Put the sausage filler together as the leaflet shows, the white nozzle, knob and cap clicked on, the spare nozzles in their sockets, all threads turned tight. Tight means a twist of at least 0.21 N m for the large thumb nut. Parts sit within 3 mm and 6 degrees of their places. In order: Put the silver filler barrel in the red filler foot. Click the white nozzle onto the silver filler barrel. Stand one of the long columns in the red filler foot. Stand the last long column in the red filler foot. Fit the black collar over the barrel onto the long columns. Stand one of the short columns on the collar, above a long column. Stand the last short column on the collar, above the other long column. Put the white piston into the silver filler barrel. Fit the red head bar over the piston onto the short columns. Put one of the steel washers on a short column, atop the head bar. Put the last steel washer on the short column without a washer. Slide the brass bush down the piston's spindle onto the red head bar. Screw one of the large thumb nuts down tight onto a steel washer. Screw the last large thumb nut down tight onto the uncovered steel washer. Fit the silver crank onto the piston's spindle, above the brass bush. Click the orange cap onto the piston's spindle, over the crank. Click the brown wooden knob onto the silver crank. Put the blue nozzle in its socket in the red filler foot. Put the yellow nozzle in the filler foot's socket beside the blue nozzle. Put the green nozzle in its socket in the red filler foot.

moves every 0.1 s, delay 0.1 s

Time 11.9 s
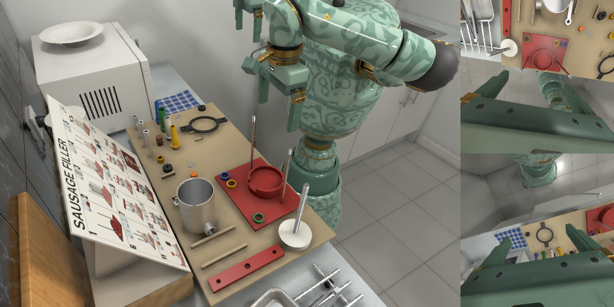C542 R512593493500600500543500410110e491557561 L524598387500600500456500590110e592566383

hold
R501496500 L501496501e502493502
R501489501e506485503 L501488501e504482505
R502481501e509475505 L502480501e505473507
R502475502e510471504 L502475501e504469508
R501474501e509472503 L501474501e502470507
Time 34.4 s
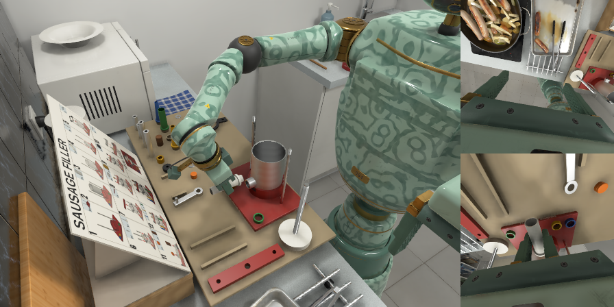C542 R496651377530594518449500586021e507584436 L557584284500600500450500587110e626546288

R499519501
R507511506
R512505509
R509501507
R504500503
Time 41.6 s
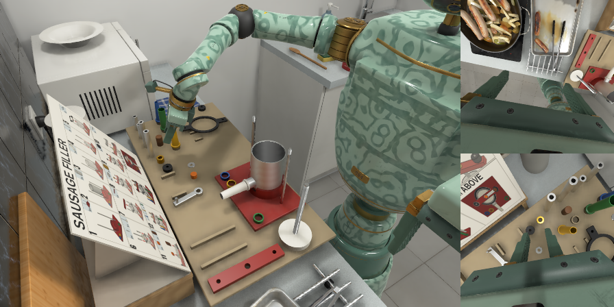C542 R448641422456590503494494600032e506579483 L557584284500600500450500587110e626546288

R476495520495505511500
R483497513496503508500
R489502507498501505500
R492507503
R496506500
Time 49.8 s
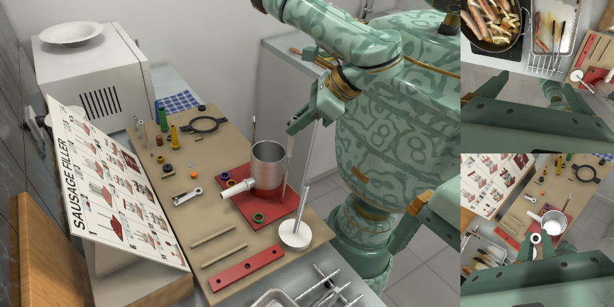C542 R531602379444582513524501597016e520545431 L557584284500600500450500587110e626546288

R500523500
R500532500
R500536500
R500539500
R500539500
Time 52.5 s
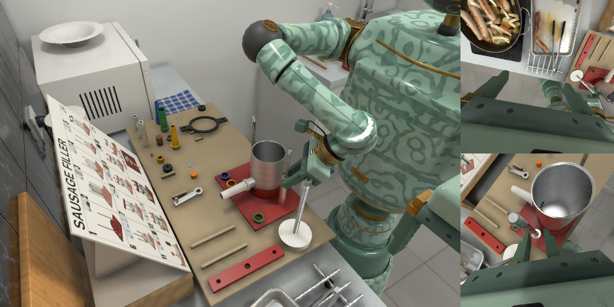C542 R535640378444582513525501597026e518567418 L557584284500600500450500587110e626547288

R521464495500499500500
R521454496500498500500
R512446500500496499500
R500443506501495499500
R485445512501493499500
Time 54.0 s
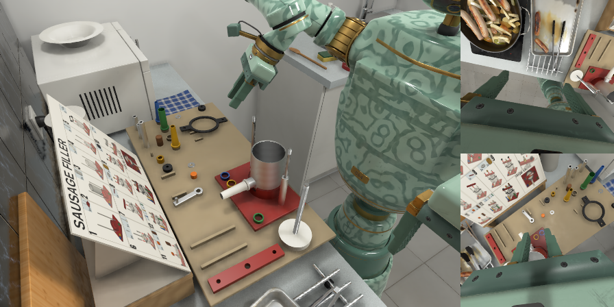C542 R496600405447585494489501599029e513550478 L557584284500600500450500587110e626547288

R449519532500492501500
R451524531500492501500
R452528530500492501500
R452531530500492501500
R453532529499491502503
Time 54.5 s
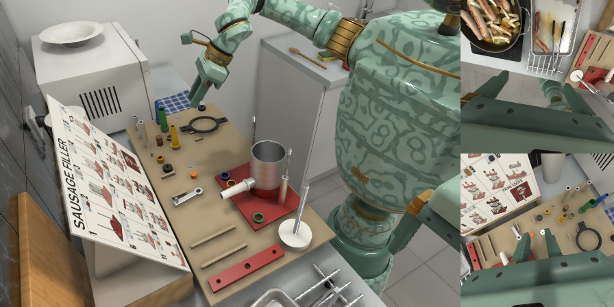C542 R466614423449584485472500596029e516569502 L557584284500600500450500587110e626547288

R453533529499491502500
R453533529500492502500
R454532529500492502500
R455531529499492502500
R459528526499493502500
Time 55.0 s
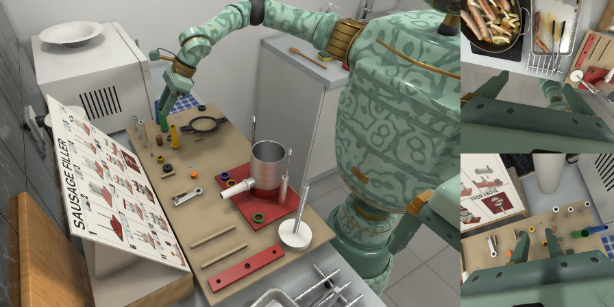C542 R441631438450583475457501590032e518579506 L557584284500600500450500587110e626547288

R465524521499494502500
R475520512500496502500e494504491
R485516504
R493509500
R497504500
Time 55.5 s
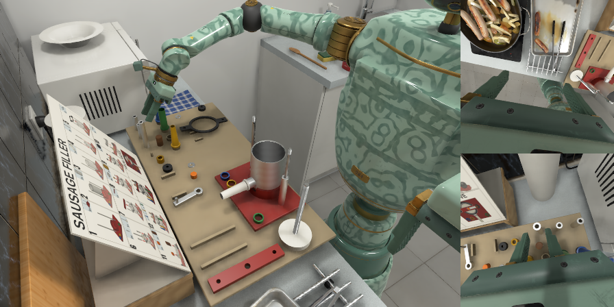C542 R429641444450582472451500587032e515581503 L557584284500600500450500587110e626546288

hold
hold
hold
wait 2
R497506498
R493513495
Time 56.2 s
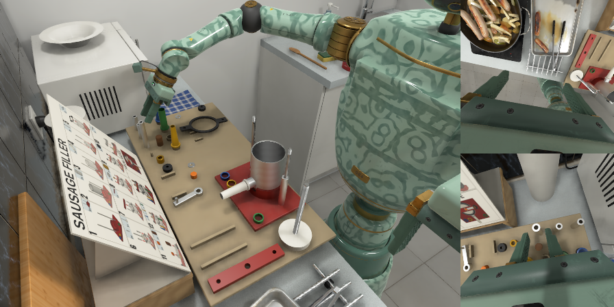C542 R429641444450582472451500587032e515582502 L557584284500600500450500587110e626546288

R490516494
R490517494
R492513496
R495509497
R498504499
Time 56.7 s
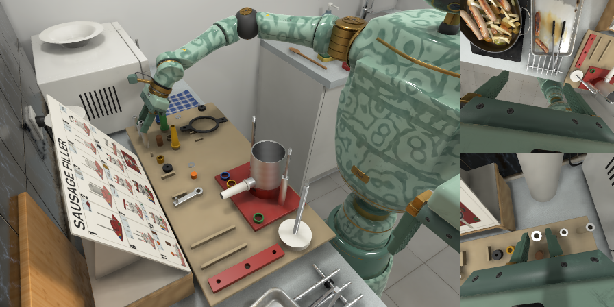C542 R424649441450582472451500587032e511585496 L556584284500600500450500587110e626546288

hold
hold
R500499500500500500468
hold
hold
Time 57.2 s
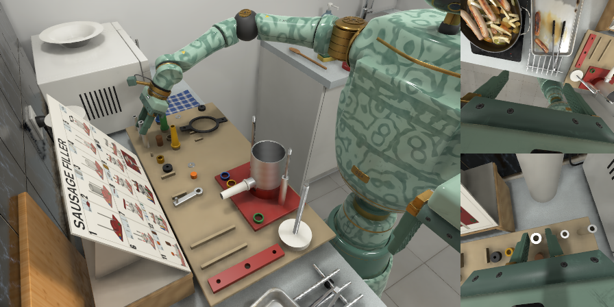C542 R424650441450582472451500587017e510586495 L557584284500600500450500587110e626546288

hold
R501496500
R501490500
R500488501
R500491500
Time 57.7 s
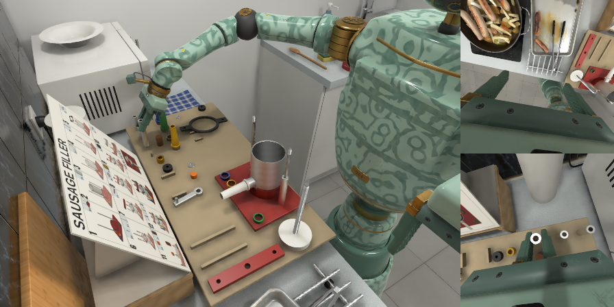C542 R424647441450582472451500587017e511584495 L557584284500600500450500587110e626546288

R501496500
R501498500
hold
R500499500
hold
R501494500
R501484500
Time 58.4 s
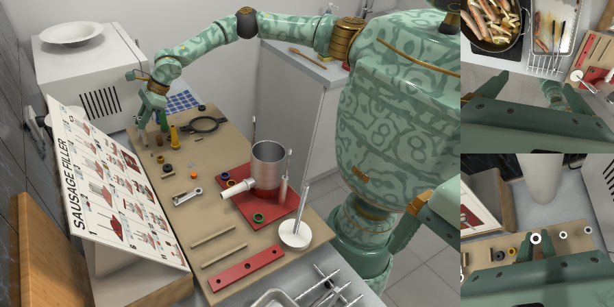C542 R424646441450582472451500587017e511584496 L557584284500600500450500587110e626546288

R505477497500497500500
R512477491502493498500
R521477483504489497500
R531477475506483496500
R539477471506479496500
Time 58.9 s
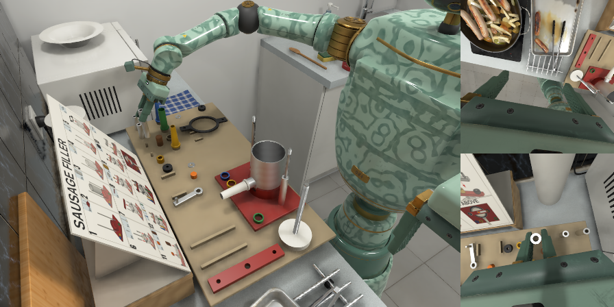C542 R428636437454584470443499582017e512580497 L557584284500600500450500587110e626546288

R543476469506476495500
R545475470505475495500e501484497
R546474471504475495500e501484497
R548475474502475495500e502487499
R549474476501474496500
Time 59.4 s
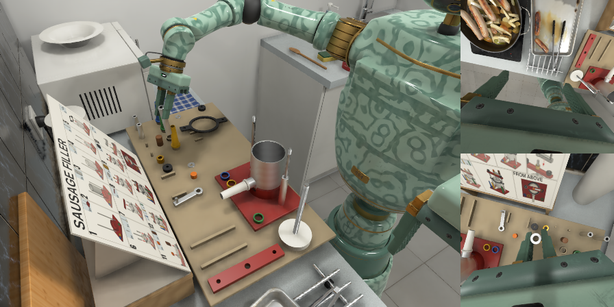C542 R451623421475590464414497552017e513572497 L557584284500600500450500587110e626546288

R550473479500474496500
R551473481499474497500
R553474484498474497500
R553473487497475497500
R554473490495475497500
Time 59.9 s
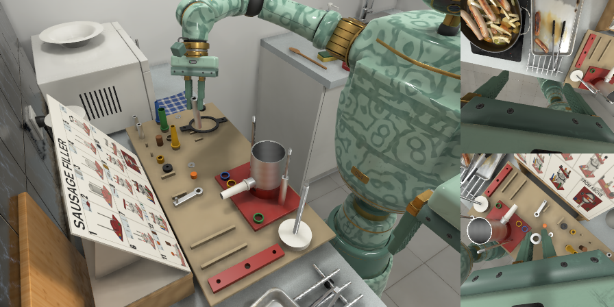C542 R477609411498591458400501507017e514567498 L557584284500600500450500587110e626547288

R555473492494475498500
R553474494493476498500
R550476496493477498500e504495504
R542480498493481498500
R533485498494485499500
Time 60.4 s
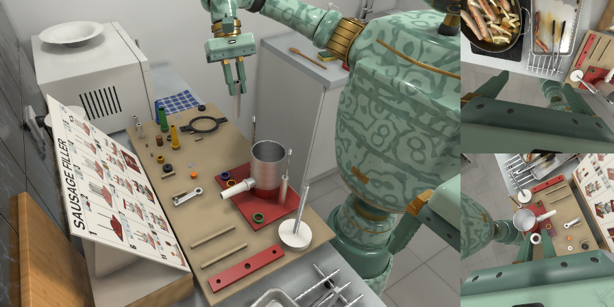C542 R507594407522585452408502461017e517565502 L557584284500600500450500587110e626546288

R523494499496490499500
R513503499498495499500
R506506500499497499500
R502504500
hold
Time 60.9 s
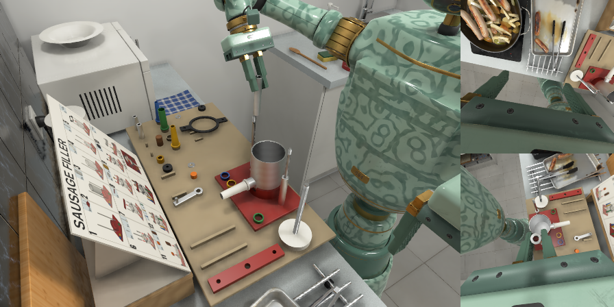C542 R516593406530582451414501449017e517566502 L557584284500600500450500587110e626546288

hold
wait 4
R500500501
R499501503499500500500
R498502505
R498502505
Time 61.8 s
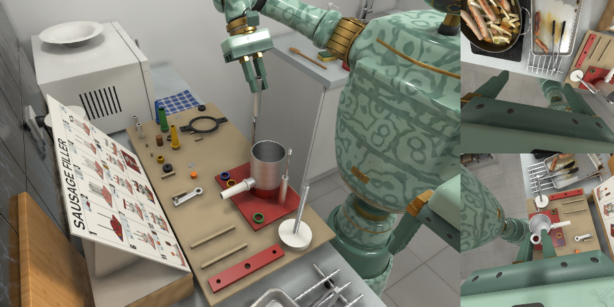C542 R516594407530582451414501449017e517566503 L557584284500600500450500587110e626546288

R498503504
R499503503
R499504503
R500504502
R500505501
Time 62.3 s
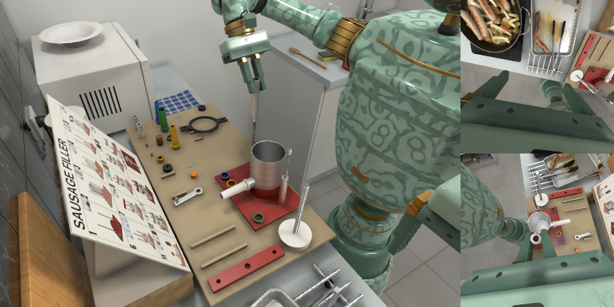C542 R514596409530582451414501449017e518568505 L557584284500600500450500587110e626546288

R500505500
R501505500
R501505500
R500505500
R500505500
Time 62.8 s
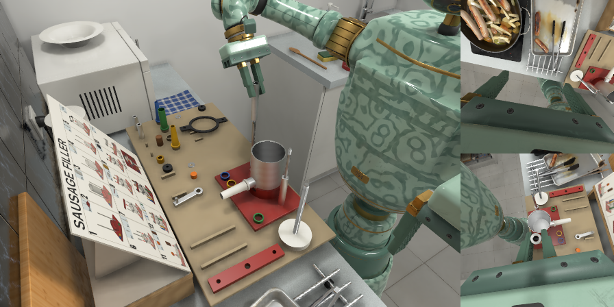C542 R514599409530582451414500449017e518569505 L557584284500600500450500587110e626546288

R501505500
R501505500
R501504500
hold
R500503500
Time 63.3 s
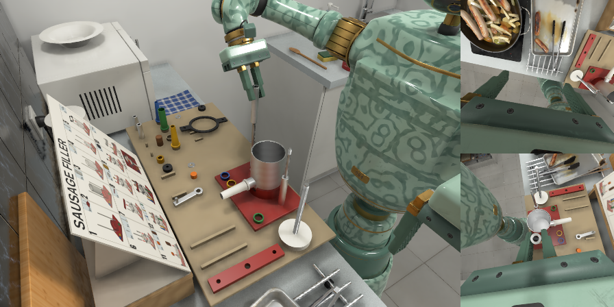C542 R514601409529582450414500449017e518570506 L557584284500600500450500587110e626546288

hold
hold
R501515500
R501527500
R500542500
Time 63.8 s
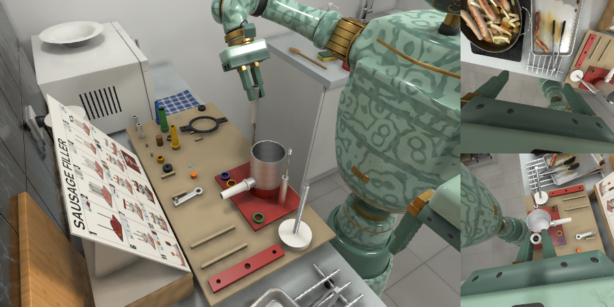C542 R515601409530581450414500449018e518570506 L557584284500600500450500587110e626546288

R499540500
R500539500e500509502
R501538500
R501538500
R500539500
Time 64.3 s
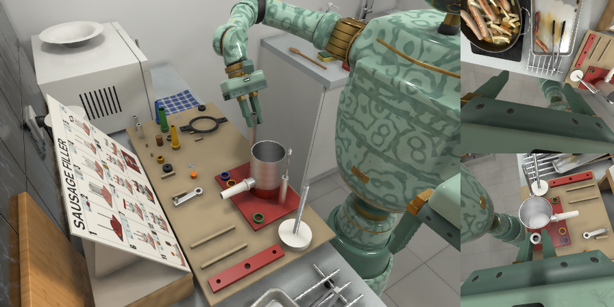C542 R514625409530582451414500449017e518578507 L557584284500600500450500587110e626546288

R500539500
R501536500500501501500
R500529500
R500520500
R500512500
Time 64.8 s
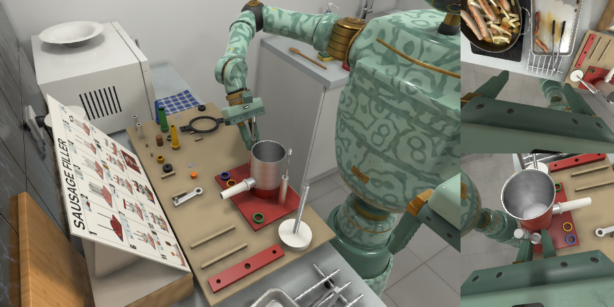C542 R514644409530582451414500449017e517583505 L557584284500600500450500587110e626546288

R500506500
R500502500
hold
hold
R500500500500500500515
hold
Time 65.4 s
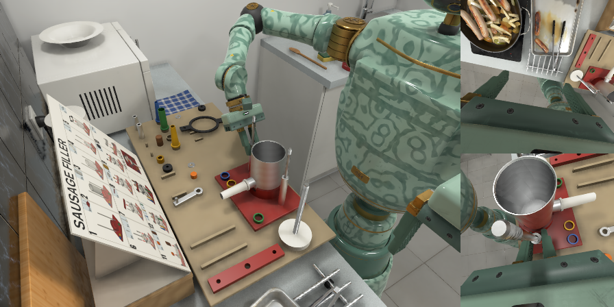C542 R514647409529582451414500449017e516584505 L557584284500600500450500587110e626546288

hold
hold
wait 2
R498491505
R495483511
R493480515501501500500
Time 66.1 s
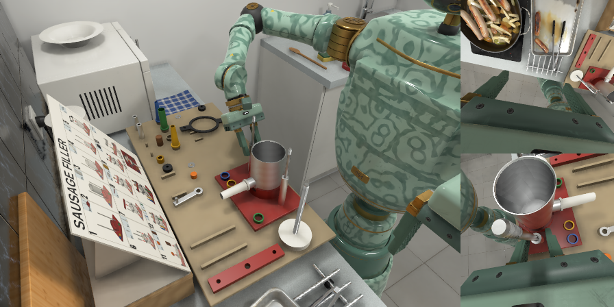C542 R513644410529582451414500449032e518583507 L556584284500600500450500587110e626546288

R492482518502504500500
R492491522505509500500
R493502526508515499503
R492509533510522499500
R490513539511527499500
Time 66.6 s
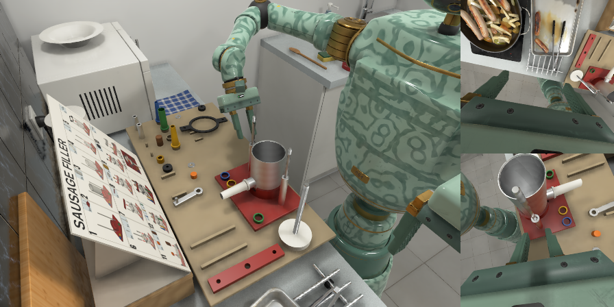C542 R509639420523585453408504461035e524582514 L557584284500600500450500587110e626546288

R490514541510529500500
R490514542509530500500
R490513542508531501500
R490513543506531501503e534509520
R490513542504531502500e535511518
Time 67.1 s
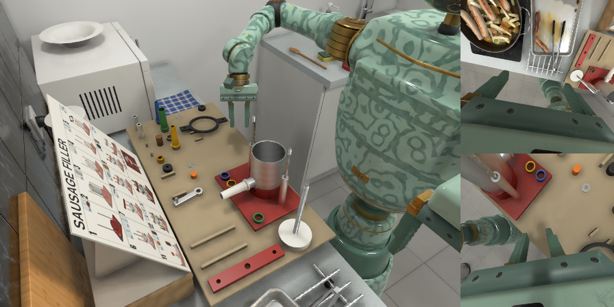C542 R504647442500592462401506515035e539586527 L557584284500600500450500587110e626546288

R489513542503531503500e536510516
R489513542502531504500e536509514
R490513542500531504500
R490512541499530505500
R491511539498528505500
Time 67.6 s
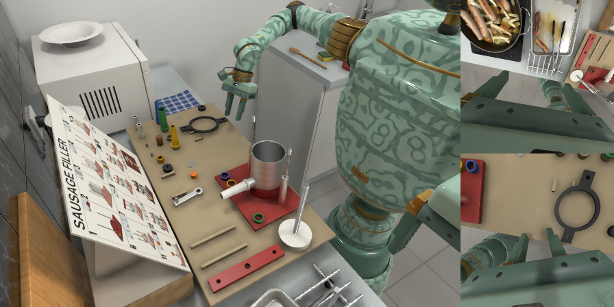C542 R497654468473593473430500571038e562592536 L557584284500600500450500587110e626546288

R492509533497523505503
R494508525497518505500e522510502
R494509515498512503500
R494510507499506502500
R496507502
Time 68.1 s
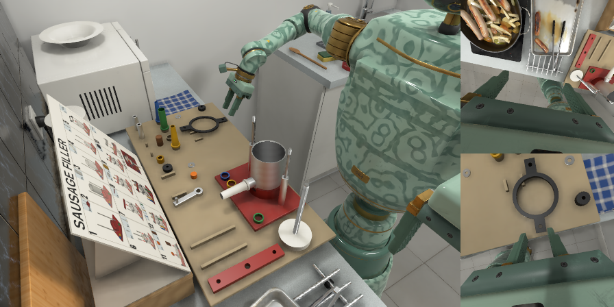C542 R493660481459589481458500591041e571595538 L557584284500600500450500587110e626546288

R498503500500501500500
hold
hold
hold
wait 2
R498506499
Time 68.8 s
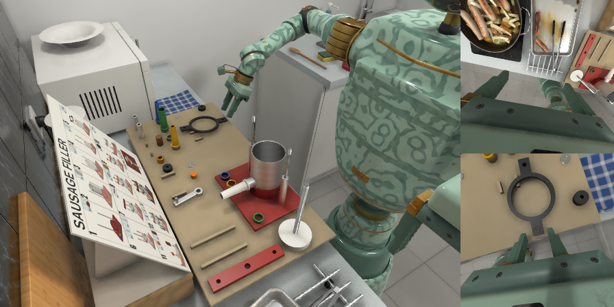C542 R492661481458589481459500591041e570595537 L557584284500600500450500587110e626546288

R495512498
R494512498
R495510498
R497507499e490496498
R498503499e491492499
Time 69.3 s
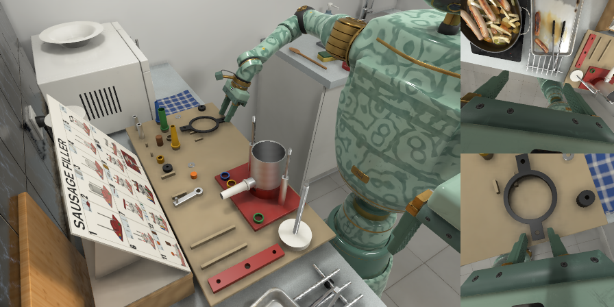C542 R490666481458589481459500591041e566595537 L556584284500600500450500587110e626546288

R499501500e497496500
hold
hold
R501500500501500500460
hold
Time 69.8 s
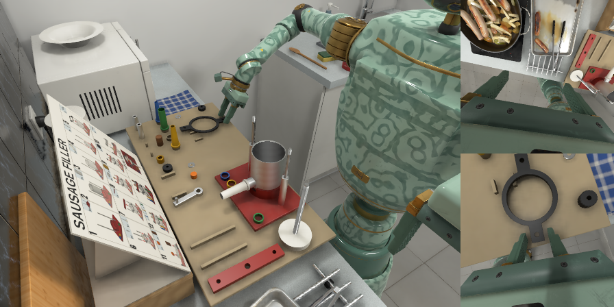C542 R489667480458589481459500591041e564594537 L557584284500600500450500587110e626546288

hold
hold
R500499500
R500493500
R500488500
R501489500
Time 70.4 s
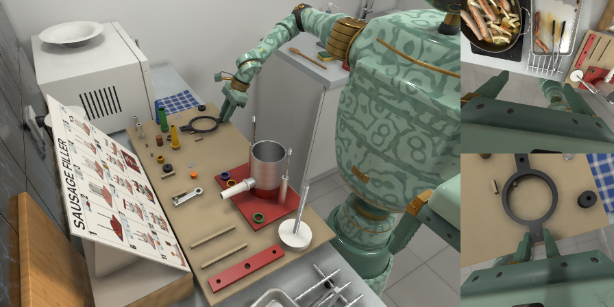C542 R489665480458589482459499591025e564593537 L557584284500600500450500587110e626546288

R501494500
hold
hold
R500499500
hold
R500494497500497500500
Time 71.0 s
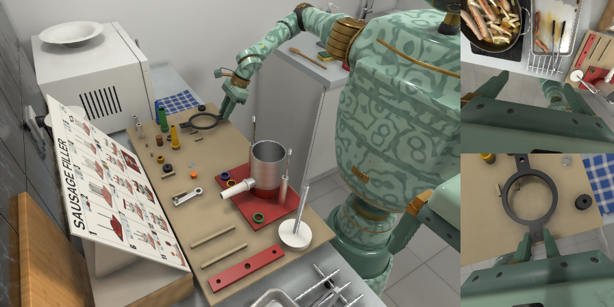C542 R489663480458589482459499591025e565593537 L557584284500600500450500587110e626546288

R501485491502493499500
R502474483504487497500
R502462476505482496500e482494496
R501454471505478496500
R502450468505475496500
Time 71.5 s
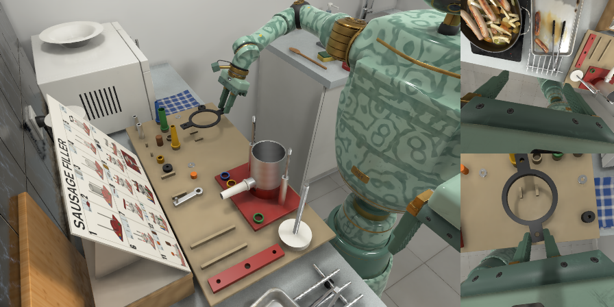C542 R490647470468592478437496578025e558590535 L557584284500600500450500587110e626547288

R503449467505474496500
R503449467504474496500
R502449467502474496500
R502448467501473496500
R503451464500473497500
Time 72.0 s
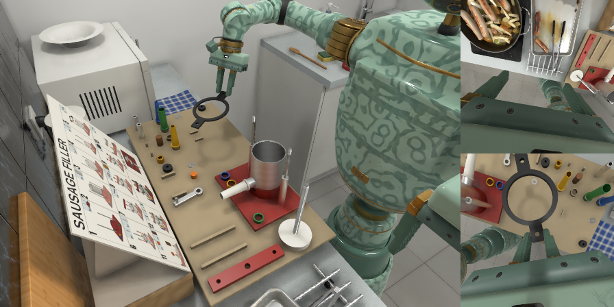C542 R491623455484595473410497544025e543585529 L557584284500600500450500587110e626546288

R506456460500472498500
R510465454499471498500e465480468
R513477448497472498500e468480467
R517488446495473498500
R523499447494473498500
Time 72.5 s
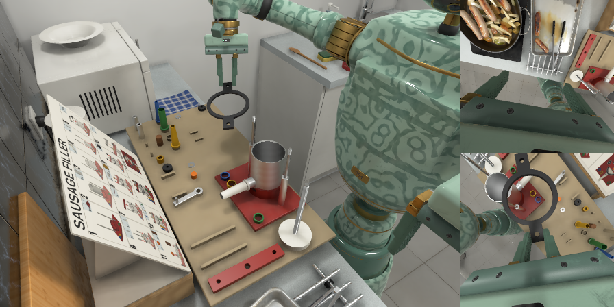C542 R496604430504595469400502493025e524575514 L557584284500600500450500587110e626546288

R527508456494474499500
R530513467493477499500
R529514479494482499500
R522512489495487499500
R514508496497493500500
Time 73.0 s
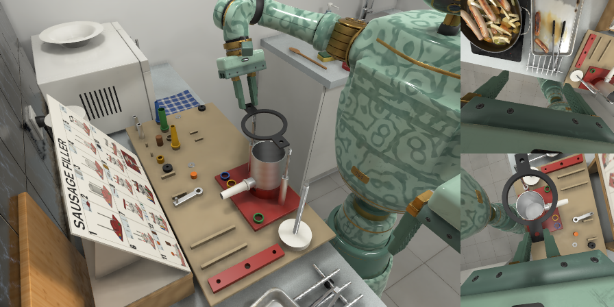C542 R512610411521591464413501451025e515575501 L557584284500600500450500587110e626546288

R507504499498497500500
hold
hold
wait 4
R500500500
R500502500499500501500
